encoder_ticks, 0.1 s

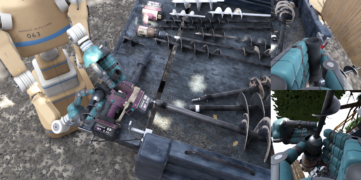R joints 43 -4 48 131 -77 24, 627 107 302, 7 79 61, 81 31 -50, 47, tips 0 -41 179, 43 32 184, 14 32 184, -14 32 184, -43 32 184. L joints 50 -6 125 149 110 -59, 623 197 415, 85 25 -46, 43 -83 36, 22, tips 0 21 194, 43 -27 197, 14 -27 197, -14 -27 197, -43 -27 197. Torso joints 479. Camera 1325 -66 1581, -44 25 -86, 45 89 2
2542,2004,2591,3537,1173,2321,47,0,-41,179,43,32,184,14,32,184,-14,32,184,-43,32,184,2621,1980,3470,3743,3296,1372,22,0,21,194,43,-27,197,14,-27,197,-14,-27,197,-43,-27,197,479

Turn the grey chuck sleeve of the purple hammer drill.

2541,2003,2593,3536,1172,2318,57,0,-47,180,43,38,184,14,39,184,-14,38,184,-43,38,184,2621,1959,3469,3704,3272,1339,7,1,-68,137,42,34,174,13,34,174,-13,34,173,-42,34,173,480
